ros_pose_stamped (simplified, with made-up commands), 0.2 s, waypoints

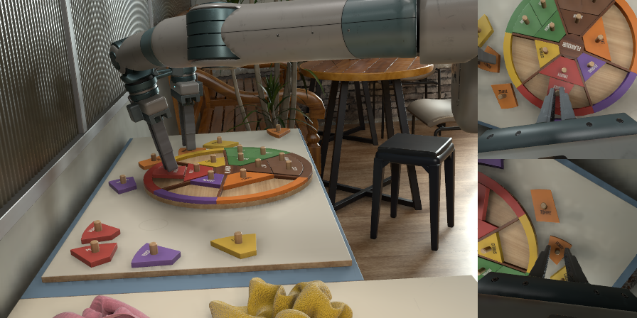R 764 -256 802, 0 0 -100, 57 -82 0, 35. L 724 -39 815, -18 -15 -97, -67 74 0, 12. Base. Camera 192 1116 1198, 29 -91 -29, -96 -29 -6
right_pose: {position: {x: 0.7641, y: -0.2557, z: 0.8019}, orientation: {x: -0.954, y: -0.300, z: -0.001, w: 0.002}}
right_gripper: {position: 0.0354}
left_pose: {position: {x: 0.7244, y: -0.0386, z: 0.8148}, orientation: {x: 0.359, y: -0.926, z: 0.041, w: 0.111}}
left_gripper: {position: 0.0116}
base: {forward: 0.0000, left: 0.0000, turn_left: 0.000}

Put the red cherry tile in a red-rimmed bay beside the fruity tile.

right_pose: {position: {x: 0.7640, y: -0.2559, z: 0.7965}, orientation: {x: -0.954, y: -0.300, z: 0.003, w: 0.001}}
left_pose: {position: {x: 0.7239, y: -0.0383, z: 0.8096}, orientation: {x: 0.359, y: -0.926, z: 0.041, w: 0.105}}
left_gripper: {position: 0.0004}
base: {forward: -0.0005, left: 0.0001, turn_left: 0.000}
